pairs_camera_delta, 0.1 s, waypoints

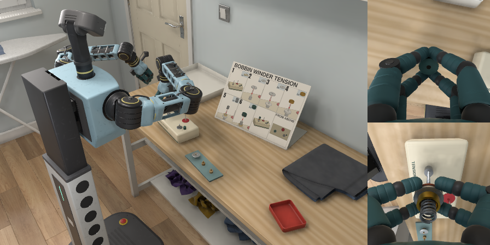R -76 -88 1762, 4 83 56, 87 -31 39, 13, tips 19 -15 109, 19 15 109, -19 15 108, -19 -15 109. L -185 -225 1883, 42 51 75, 71 34 -62, 0, tips 19 6 131, 19 -6 131, -19 -6 131, -19 5 131. Base. Camera 1032, -5 -83 -56

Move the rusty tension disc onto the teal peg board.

R: position x=+14 y=+0 z=-39 rotation rx=-0.1 ry=+0.3 rz=-0.5 grip=-13 thumb thumb_x=+0 thumb_y=+2 thumb_z=-1 index index_x=+0 index_y=-3 index_z=-1 middle middle_x=+0 middle_y=-2 middle_z=-1 ring ring_x=+0 ring_y=+2 ring_z=-1 | L: position x=+0 y=+0 z=-1 rotation rx=+0.0 ry=-0.3 rz=+0.4 thumb thumb_x=+0 thumb_y=-8 thumb_z=-3 index index_x=+0 index_y=+13 index_z=-6 middle middle_x=+0 middle_y=+13 middle_z=-6 ring ring_x=+0 ring_y=-12 ring_z=-6 | base forward=+1 left=+0 turn_left=+0.0
